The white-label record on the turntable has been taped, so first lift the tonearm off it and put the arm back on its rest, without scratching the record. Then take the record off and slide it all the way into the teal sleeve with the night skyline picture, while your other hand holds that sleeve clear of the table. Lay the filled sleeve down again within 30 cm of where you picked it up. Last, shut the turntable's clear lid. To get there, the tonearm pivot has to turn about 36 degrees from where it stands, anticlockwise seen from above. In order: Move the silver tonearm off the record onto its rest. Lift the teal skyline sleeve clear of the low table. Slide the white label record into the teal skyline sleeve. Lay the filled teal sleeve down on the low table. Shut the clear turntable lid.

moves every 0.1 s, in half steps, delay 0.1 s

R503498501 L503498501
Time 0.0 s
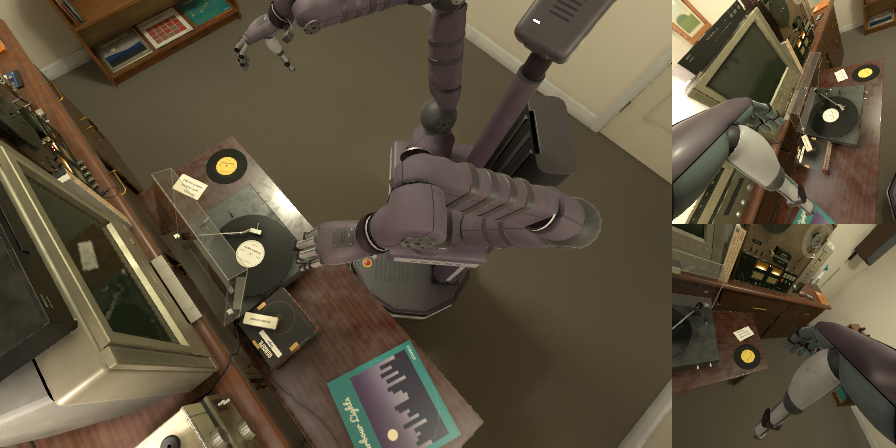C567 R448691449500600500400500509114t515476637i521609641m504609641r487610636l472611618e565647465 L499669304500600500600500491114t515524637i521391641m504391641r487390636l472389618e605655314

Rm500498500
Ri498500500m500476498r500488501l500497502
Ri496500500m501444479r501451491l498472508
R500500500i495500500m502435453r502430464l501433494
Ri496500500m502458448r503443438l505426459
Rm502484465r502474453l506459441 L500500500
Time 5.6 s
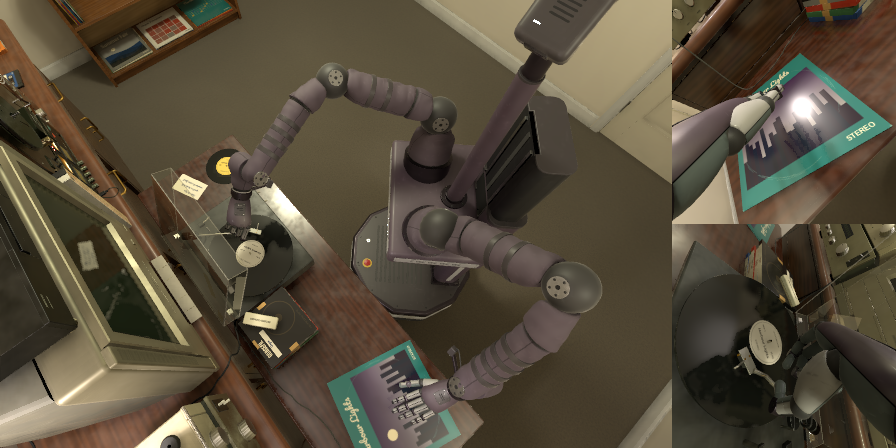C567 R412788364463593495514500401008t516524622i516559623m507535580r492532571l478531563e493703446 L568809239508600504590491542032t561382582i527341610m504329616r482338611l458364596e611674288

R497508499 L503510501
hold
hold
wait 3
R503496503 L501496502
R503494503
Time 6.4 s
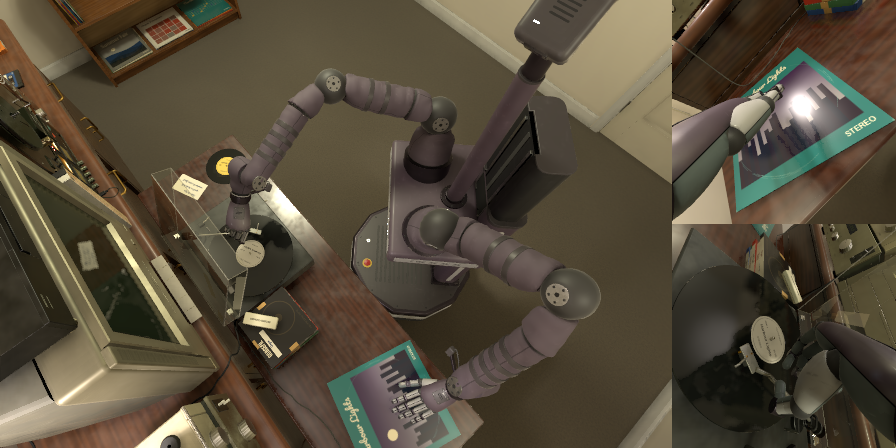C567 R411791363463593495514500401008t516524622i516559623m507535580r492532571l478531563e492705445 L568813239508600504590491542032t561382582i527341610m504329616r482338611l458364596e612677286

L502496504
hold
hold
hold
R501508502
R502518504
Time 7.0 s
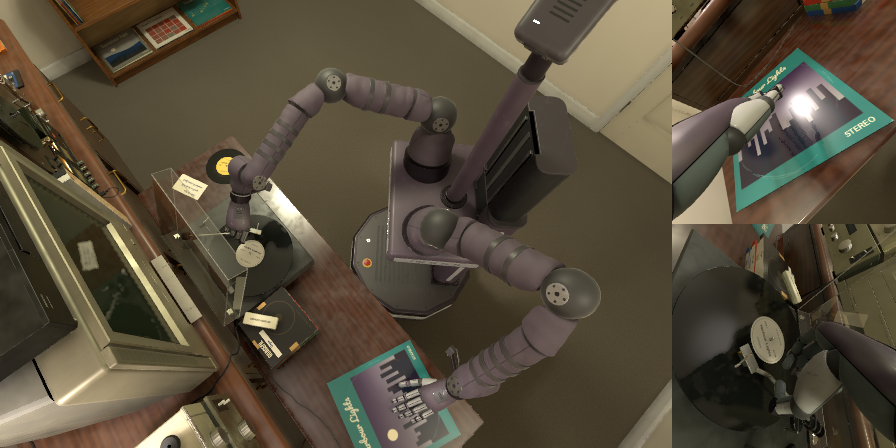C567 R411790363463593495514500401008t516524622i516559623m507535580r492532571l478531563e492705445 L568812240508600504590491542032t561382582i527341610m504329616r482338611l458364596e612676286

R502532504
R501540506501500502500
R502540504
R502532504
R503518501500498500500
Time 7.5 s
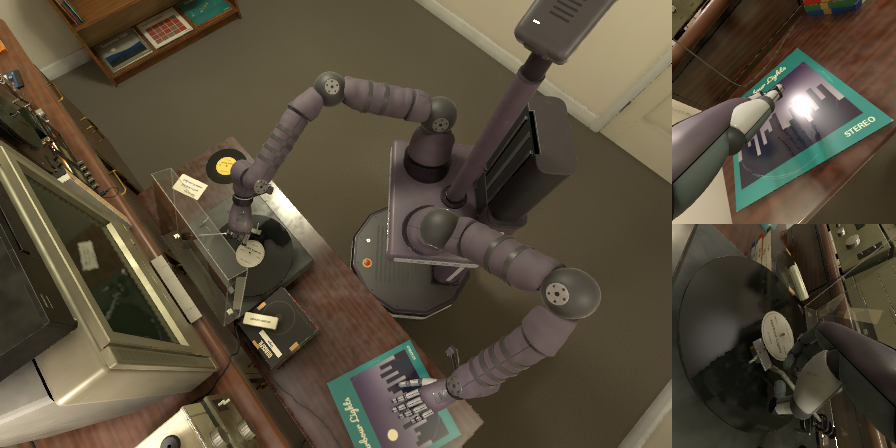C567 R411797364463593495514500401008t516524622i516559623m507535580r492532571l478531563e491708445 L568812240508600504590491542032t561382582i527341610m504329616r482338611l458364596e612676286

R501508502
hold
hold
hold
R503500503500502500500
R503502503
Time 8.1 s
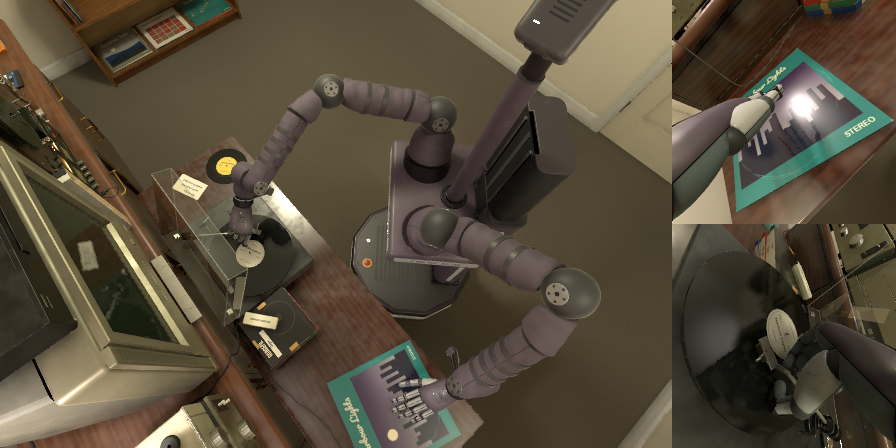C567 R411799364463593495514500401008t516524622i516559623m507535580r492532571l478531563e491710445 L568812240508600504590491542032t561382582i527341610m504329616r482338611l458364596e612676286

hold
hold
R503500501
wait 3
Rt500505500i500495500
hold
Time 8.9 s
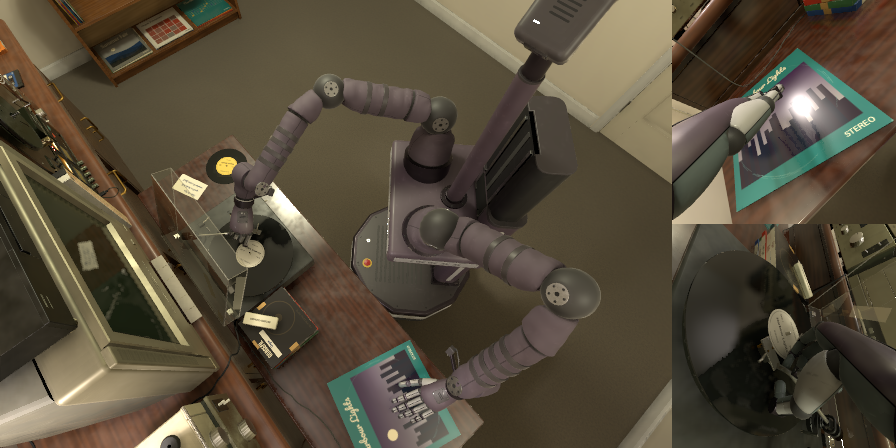C567 R411800364463593495514500401008t516525622i516559623m507535580r492532571l478531563e491710445 L568812240508600504590491542032t561382582i527341610m504329616r482338611l458364596e612676286

Ri501495500
Ri501495500
Rt501501500i501495500
Rt500502500i500495500
Rt500503500i500495500
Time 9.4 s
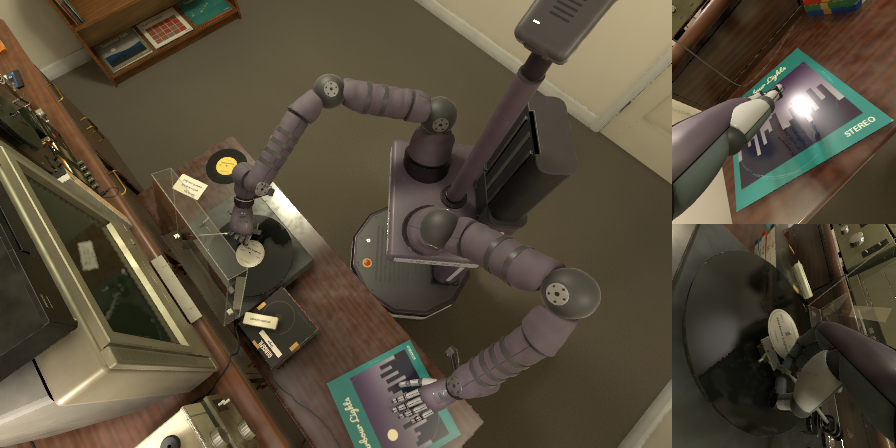C567 R411800364463593495514500401000t517530622i517551623m507535579r492532571l478531563e491710445 L568812240508600504590491542032t561382582i527341610m504329616r482338611l458364596e612676286

Rt500503500i500495500
R501498502t501503500
Rt501503500
Rt501504500
hold
Rt500504499
Rt500501499i501497498m500500499r500500498l500501499
Ri501496498m500500497r500500496l500501497
Rt500501499m500500496
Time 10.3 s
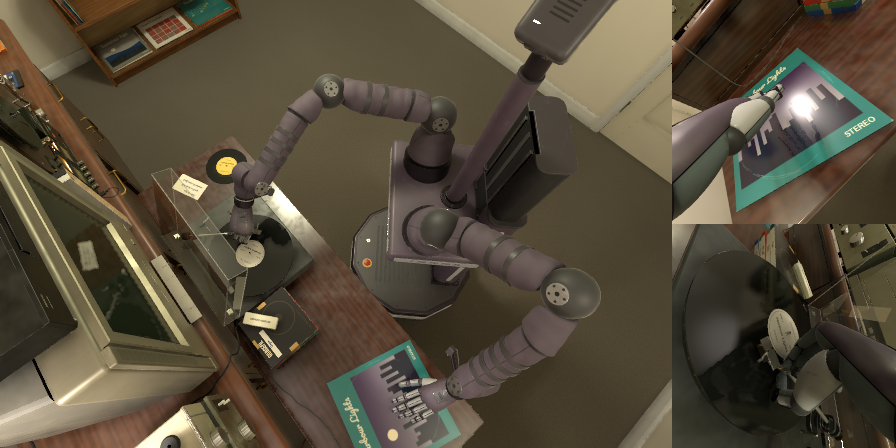C567 R411800364463593495514500401000t517535622i517547624m507535579r492532570l478531562e491710445 L568812240508600504590491542032t561382582i527341610m504329616r482338611l458364596e612676286

Rm500500496r500500496l500501497
R501494502m500501497r500501497l500501497
R501486502m500501498
R501476502m500501498
R502470504i500498499r500500499
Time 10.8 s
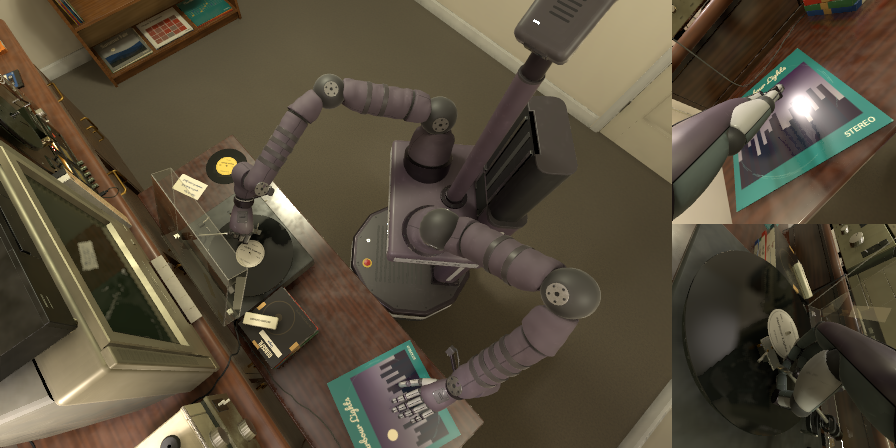C567 R411800364463593495514500401000t517534622i518546623m507536574r492533564l478533557e491710445 L568812240508600504590491542032t561382582i527341610m504329616r482338611l458364596e612676286

R501470513500496500500t500501499
R499476527500488500500
R495486544500480500500i501498498
R490494552500476500500
R488496556498474501500
